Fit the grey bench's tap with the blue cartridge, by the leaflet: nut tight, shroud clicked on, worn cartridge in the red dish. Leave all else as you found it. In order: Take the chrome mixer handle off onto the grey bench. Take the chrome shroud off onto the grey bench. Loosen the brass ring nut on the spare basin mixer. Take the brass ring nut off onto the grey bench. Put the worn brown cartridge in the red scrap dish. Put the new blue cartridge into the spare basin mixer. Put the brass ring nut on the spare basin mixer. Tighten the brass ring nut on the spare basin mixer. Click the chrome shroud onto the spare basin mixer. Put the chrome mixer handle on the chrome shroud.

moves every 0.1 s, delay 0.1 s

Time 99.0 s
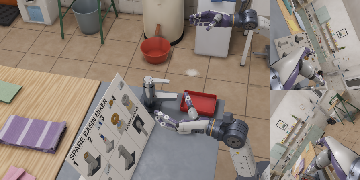C547 R557738563414500449449508586096t515488623i521606624m504606625r487607622l472604602e680781567 L515721431449485585586482548096t515512623i521394624m504394625r487393622l472396602e591800386

hold
B500500505
B500500518
B500500535
B500500550
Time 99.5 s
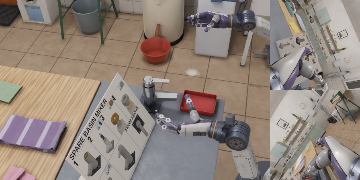C547 R553738559416500446446508584096t515488623i521606624m504606625r487607622l472604602e678781567 L516721426446485583584482551096t515512623i521394624m504394625r487393622l472396602e593800384

B500500560
B500500566
B500500565
B500500558
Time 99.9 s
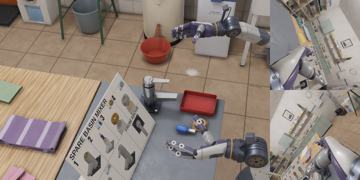C547 R534738538427500431432508572096t515488623i521606624m504606625r487607622l472604602e657781569 L523721400432485572573482566096t515512623i521394624m504394625r487393622l472396602e605800374

B500500547
B500500533
B500500515
hold
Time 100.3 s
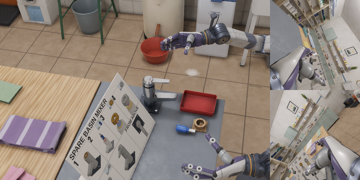C547 R524738522437500423423508563096t515488623i521606624m504606625r487607622l472604602e640781568 L531721383423485562564482575096t515512623i521394624m504394625r487393622l472396602e617800367

hold
R500500500 B500500501
R500499498499499500500
R500498496498498500500
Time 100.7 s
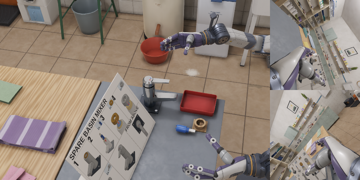C547 R524738522437500422423508563096t515488623i521606624m504606625r487607622l472604602e639781568 L531721384423485562564482575096t515512623i521394624m504394625r487393622l472396602e617800367

R500497494497497500500
R500496491495496500500
R500494488493494500500
R501492485491492500500e493502499
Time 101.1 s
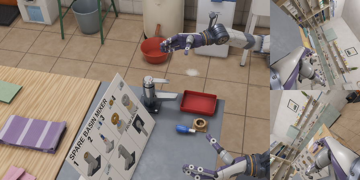C547 R524736519441496420420511559096t515488623i521606624m504606625r487607622l472604602e638781568 L531721384423485562564482575096t515512623i521394624m504394625r487393622l472396602e618800367

R501490483490491500500e491502498
R502488481488489500500e490501498
R502486480486488500500e489500500
R503484480484487500500
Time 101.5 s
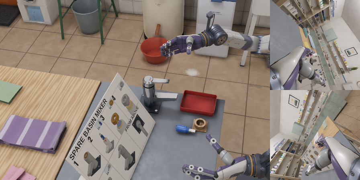C547 R525732511452483414413519545096t515488623i521606624m504606625r487607622l472604602e634781568 L531721383423485562564482575096t515512623i521394624m504394625r487393622l472396602e618800367

R504481479483487499500
R504479480481486499500
R504476481479485498500
R504475484478485497500
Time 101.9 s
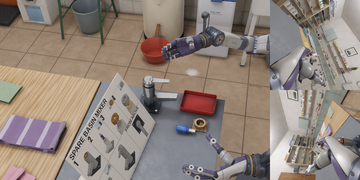C547 R527723503468461414406527522096t515488623i521606624m504606625r487607622l472604602e629781568 L531721383423485562564482575096t515512623i521394624m504394625r487393622l472396602e618800367

R504473485477484497500e481498499
R503472488476484496500e481496500
R500471491475484494500e480494500
R498472494474485492500e480494499
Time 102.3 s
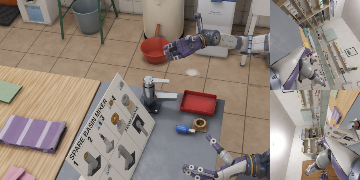C547 R528711498484435426406533492096t515488623i521606624m504606625r487607622l472604602e621780568 L531721383423485562564482575096t515512623i521394624m504394625r487393622l472396602e617800367

R495474497474485491500e479493499
R492475499473485489500e479492500
R487477501473486487500e478491499
R483481502474487485500e479490499
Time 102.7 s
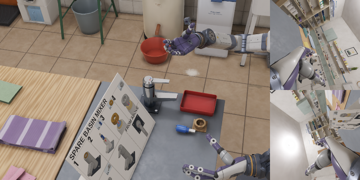C547 R526700498487414451415535460096t515488623i521606624m504606625r487607622l472604602e613777568 L531721383423485562564482575096t515512623i521394624m504394625r487393622l472396602e618800367

R479484504474487483500e479489500
R476489503475488481500e480488500
R473494503476489478500e480486501
R470499501477489476500e480485501
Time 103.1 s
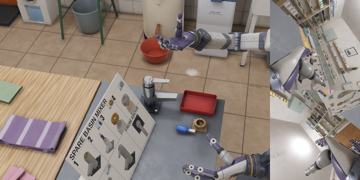C547 R517694501472406481432533435096t515488623i521606624m504606625r487607622l472604602e604773568 L531721383423485562564482575096t515512623i521394624m504394625r487393622l472396602e618800367

R468506499479490475500e481484501
R467511496480490473500e482483501
R468516493482491471500e483482501
R470521491484492470500e483481501
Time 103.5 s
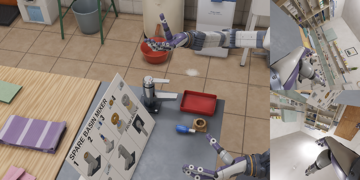C547 R503697502443418503453530417096t515488623i521606624m504606625r487607622l472604602e597767568 L531721383423485562564482575096t515512623i521394624m504394625r487393622l472396602e617800367

R473525489486493470500e484480502
R476529487488493469500e485480502
R480532486490493469500e486480501
R485534485492493468500e488480502
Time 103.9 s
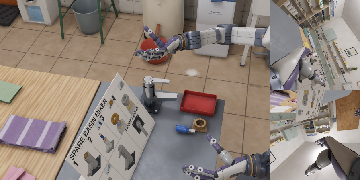C547 R491708498415449510473527408096t515488623i521606624m504606625r487607622l472604602e590761568 L531721383423485562564482575096t515512623i521394624m504394625r487393622l472396602e618800367

R490536485493493468500
R495535486494494469500
R499535488495495469500
R503533490497495469500
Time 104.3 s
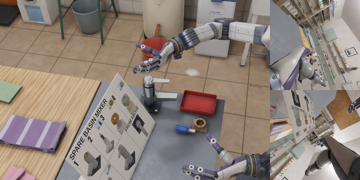C547 R487724492401489506492524403096t515488623i521606624m504606625r487607622l472604602e586753569 L531721383423485562564482575096t515512623i521394624m504394625r487393622l472396602e618800367

R506531494497496470500e493478503
R509528498498498471500e495477505
R510525503498499472500e497478505
R511520507498500473500e498478505
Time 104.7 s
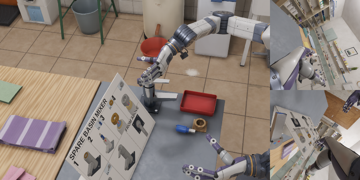C547 R490738490404529502504519402096t515488623i521606624m504606625r487607622l472604602e583745570 L531721383423485562564482575096t515512623i521394624m504394625r487393622l472396602e618800367

R512516510498501474500e500478506
R513513513498502475500e501479506
R513509515497503477500e503482506
R512506517497504479500e504483506
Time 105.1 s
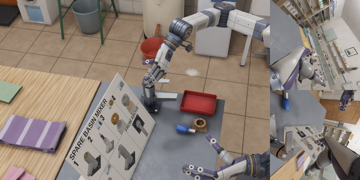C547 R495745494420560501508513401096t515488623i521606624m504606625r487607622l472604602e583736572 L531721383423485562564482575096t515512623i521394624m504394625r487393622l472396602e617800367

R512503517497504481500e505484506
R511500516497504483500e504485505
R511498514497504484500e503486504
R510497513498503486500e505488505
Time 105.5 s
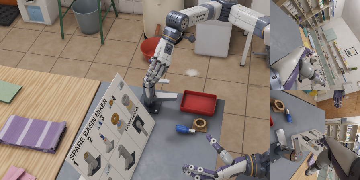C547 R501747501437578501505506400096t515488623i521606624m504606625r487607622l472604602e585730575 L531721383423485562564482575096t515512623i521394624m504394625r487393622l472396602e618800367

R509497511498503489500e503489503
R507497509498502491500e503491503
R506498507498502493500
R504498505498501495500
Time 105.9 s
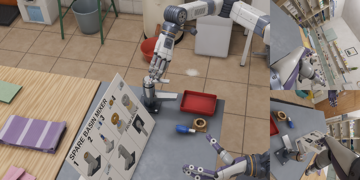C547 R505746504449586500502501400096t515488623i521606624m504606625r487607622l472604602e587725576 L531721383423485562564482575096t515512623i521394624m504394625r487393622l472396602e617800367

R502499503499501497500
hold
hold
hold
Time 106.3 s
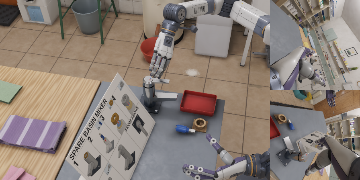C547 R506745506453588500501500400096t515488623i521606624m504606625r487607622l472604602e587725576 L531721383423485562564482575096t515512623i521394624m504394625r487393622l472396602e617800367

hold
Ri501500500r500494501l500499501
Ri502500500m501500500r500467498l502482507
Rm502500500r502438474l505451500
Ri502500500r502443453l507437474
Rr503467451l505454452
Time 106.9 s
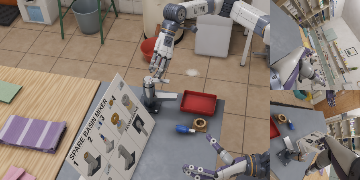C547 R506745506452588500501500400096t515488623i523605624m505606625r486572619l474584609e587725576 L531721383423485562564482575096t515512623i521394624m504394625r487393622l472396602e617800367

Rr502492471l503482460
Rl500499479
Rl501500496
R499502500t500510501i500486501m500489500r500501496l501501497
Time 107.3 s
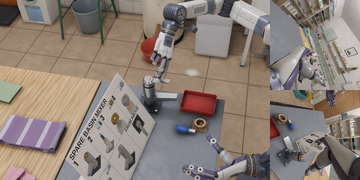C547 R506745505452588500501500400096t515488623i524605624m506606625r490539571l478538563e587725576 L531721383423485562564482575096t515512623i521394624m504394625r487393622l472396602e617800367

R497505500t500512501i500485501m500488500
R493512500t500513501i500487500m500488500l500501498
R488520500i500496500
R485527500t500506500i500498500m500495500r500500499
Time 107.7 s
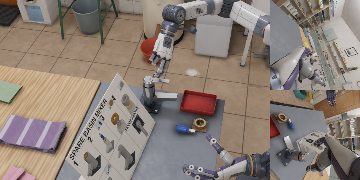C547 R505748506453588500501500400079t515499624i524591625m506595625r490540567l479539560e587726576 L531721383423485562564482575096t515512623i521394624m504394625r487393622l472396602e617800367

R486530500m500495500
R489528500t500505500i500497500m500498500r500500499
R492525499t500501500i500499500m500498500e497505497
R495520500
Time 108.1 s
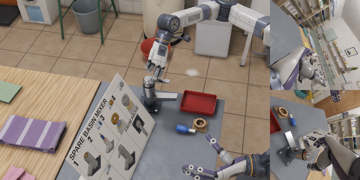C547 R500759506453588500501500400069t515505624i524589625m506589625r490540566l479539560e585730574 L531721383423485562564482575096t515512623i521394624m504394625r487393622l472396602e617800367

R498514500
R499509500t500511500i500489500m501490500
R499505500t500512500i500488500m501488500
Rt500511500i500489500m500488500
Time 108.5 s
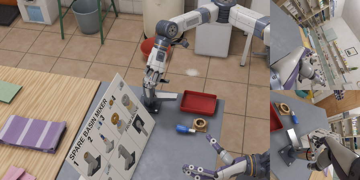C547 R498765506453588500501500400065t515507624i524586626m506587625r490540566l479539560e584731574 L531721383423485562564482575096t515512623i521394624m504394625r487393622l472396602e618800367

Rt500510500i500489500m500488500
Rt500509500i500495500m500501500
Rt500501500i500499500m500498499
Rt501510498i499496499m500495498r500500498l500500498
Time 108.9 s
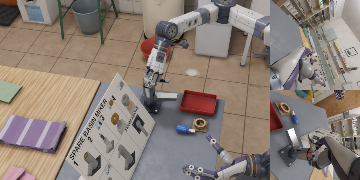C547 R498765505452588500501500400044t515517625i524574626m507577626r490540566l479539560e584731574 L531721383423485562564482575096t515512623i521394624m504394625r487393622l472396602e618800367

Rt502517496i499491498m499488497r500500497
Rt502519496i499489498l501500497
R500497500t502521495i499487497m499486496r500500497
R500491500r500500497l501501497
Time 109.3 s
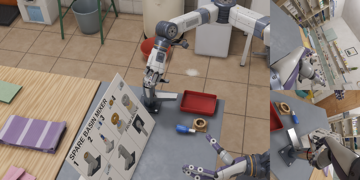C547 R498765506453588500501500400043t515519624i524575626m506577625r490540563l479539557e584731574 L531721383423485562564482575096t515512623i521394624m504394625r487393622l472396602e618800367

R501482500
R502475498t501521495m500487497r500500497l500500498
R506476488r500500497l500500498
R513486471
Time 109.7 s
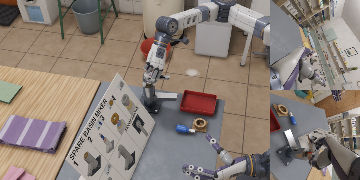C547 R498758505452588500501500400042t516518624i524574625m506576625r490540560l479540554e584730574 L531721383423485562564482575096t515512623i521394624m504394625r487393622l472396602e618800367

R518498457
R521509449t501522495i498489498r499501498l500501498e487499489
R522517448 Le500500499
R522521450
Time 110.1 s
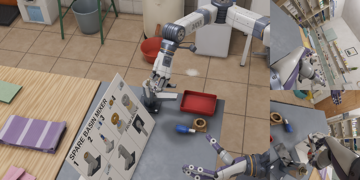C547 R505759488453588500501500400042t515518624i524574625m506576625r490541557l479540552e580729571 L531721383423485562564482575096t515512623i521394624m504394625r487393622l472396602e617800367

R522524451
R522528451r500502499l500501499
R521528452
R521531453
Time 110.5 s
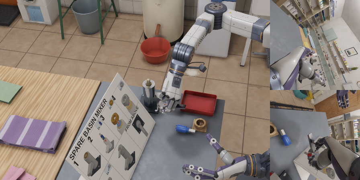C547 R512769468453588500501500400042t515518624i524574625m506576625r490542556l478541551e573731564 L531721384423485562564482575096t515512623i521394624m504394625r487393622l472396602e618800367

R519532455
R519536457
R517536462
R514537468
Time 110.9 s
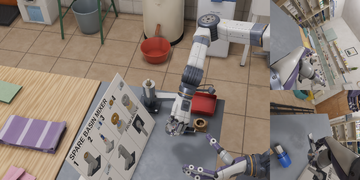C547 R519782450453588500501501400042t515518624i524574625m506576625r490543556l478542551e566738553 L531721383423485562564482575096t515512623i521394624m504394625r487393622l472396602e618800367

R510533477
R506527487
R503517494
R501508498
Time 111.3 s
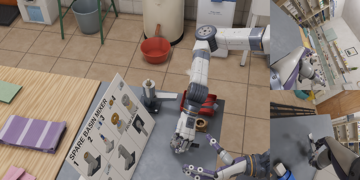C547 R522795442453588500501500400042t515518624i524574625m506576625r490543556l478542551e563747545 L531721383423485562564482575096t515512623i521394624m504394625r487393622l472396602e618800367

hold
hold
R501504499500500498500
R501508499499500497500
R501510498499500497500
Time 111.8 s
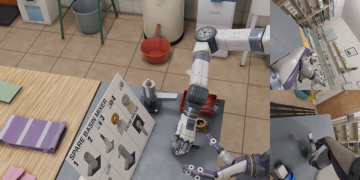C547 R522796441453588500501500400042t515518624i524574625m506576625r490543556l478542551e563749544 L531721383423485562564482575096t515512623i521394624m504394625r487393622l472396602e618800367

R501509498t500517497i499492499m500491498
R501507499500500499500t500506499i500497499m500497499
R500504500t500499500i500501500m500501500
Rt500497500i500503500m500503500
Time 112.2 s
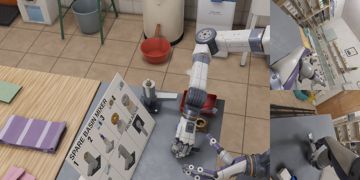C547 R523800441456590499501499400043t515517624i524574625m506576626r490543556l478542551e564751544 L531721383423485562564482575096t515512623i521394624m504394625r487393622l472396602e618800367

Rt500495500i500505500m500505500
Rt500487500i500515500m500513500r500500503l500498504
Rt500489500i500512500m500510500r500499504l500499503
Rt500493500r500498507l501498506
